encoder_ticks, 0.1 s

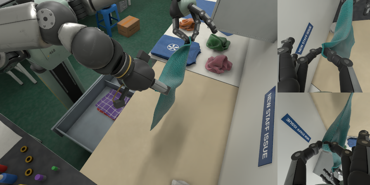R joints 135 23 -127 72 -40 35 -12, 749 -101 1236, 49 42 -76, -87 28 -41, 0, tips 0 -11 143, 23 89 140, 0 7 143, -23 82 144. L joints 105 36 -66 70 -68 10 135, 749 124 1278, 56 -61 -55, -81 -27 -52, 0, tips 0 8 146, 23 -77 145, 0 -9 148, -23 -77 145. Torso joints 691. Base. Camera 832 -357 1592, -32 49 -81, 87 49 -4
3586,2309,604,2862,1597,2442,1917,0,0,-11,143,23,89,140,0,7,143,-23,82,144,3242,2460,1293,2846,1271,2158,3588,0,0,8,146,23,-77,145,0,-9,148,-23,-77,145,691,0,0,2048

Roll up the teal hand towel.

3585,2269,606,2823,1547,2421,1866,0,0,8,133,23,89,140,0,-20,127,-23,82,144,3230,2448,1291,2817,1277,2154,3610,0,0,-17,131,23,-77,145,0,31,121,-23,-78,145,690,0,0,2048
